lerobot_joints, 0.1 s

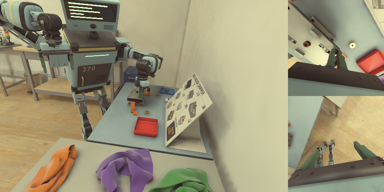R joints 11 135 35 115 133 -81 42, 407 -288 293, 0 0 -100, 0 -100 0, 110. L joints 109 29 -77 92 82 -99 140, 540 136 91, 0 0 -100, 98 -20 0, 8. Torso joints 387. Base. Camera 1234 -396 531, -70 56 -45, 60 80 7
{"right_j1.pos": 11.4, "right_j2.pos": 134.8, "right_j3.pos": 34.6, "right_j4.pos": 114.5, "right_j5.pos": 132.8, "right_j6.pos": -81.4, "right_j7.pos": 41.8, "right_grip.pos": 100, "left_j1.pos": 109.0, "left_j2.pos": 29.2, "left_j3.pos": -76.5, "left_j4.pos": 92.2, "left_j5.pos": 82.2, "left_j6.pos": -99.2, "left_j7.pos": 140.1, "left_grip.pos": 8, "t1.pos": 386.7, "forward.pos": 0.0, "left.pos": 0.0, "turn_left.pos": 0.0}

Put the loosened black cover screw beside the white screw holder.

{"right_j1.pos": 11.5, "right_j2.pos": 134.8, "right_j3.pos": 34.7, "right_j4.pos": 114.5, "right_j5.pos": 132.8, "right_j6.pos": -81.4, "right_j7.pos": 41.8, "right_grip.pos": 100, "left_j1.pos": 108.1, "left_j2.pos": 29.1, "left_j3.pos": -74.8, "left_j4.pos": 92.7, "left_j5.pos": 81.0, "left_j6.pos": -100.4, "left_j7.pos": 162.7, "left_grip.pos": 0, "t1.pos": 386.7, "forward.pos": 0.0, "left.pos": 0.0, "turn_left.pos": 0.0}
